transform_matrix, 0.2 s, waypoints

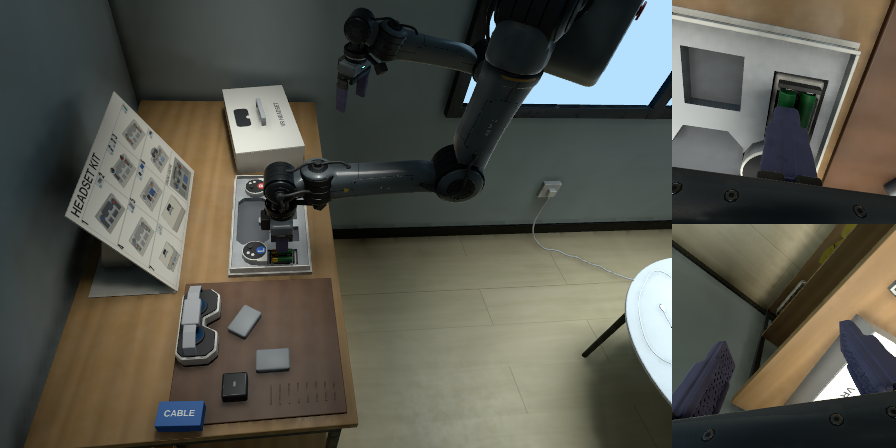R 463 11 200, 0 0 -100, 0 100 0, 94. L 359 459 47, -1 0 -100, -64 77 0, 0. Base. Camera -76 994 882, 33 -60 -73, -83 -55 8
right matrix: -1.000 0.000 0.000 0.463 0.000 1.000 0.000 0.011 0.000 0.000 -1.000 0.200; gripper: 0.094
left matrix: -0.771 -0.637 -0.007 0.359 -0.637 0.771 0.000 0.459 0.005 0.004 -1.000 0.047; gripper: 0.000
base: 0.000 0.000 0.000

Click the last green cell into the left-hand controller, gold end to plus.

right matrix: -1.000 0.001 0.000 0.463 0.001 1.000 0.000 0.010 0.000 0.000 -1.000 0.201
left matrix: -0.771 -0.637 -0.006 0.359 -0.637 0.771 0.001 0.459 0.004 0.004 -1.000 0.033
base: 0.000 0.000 -0.001
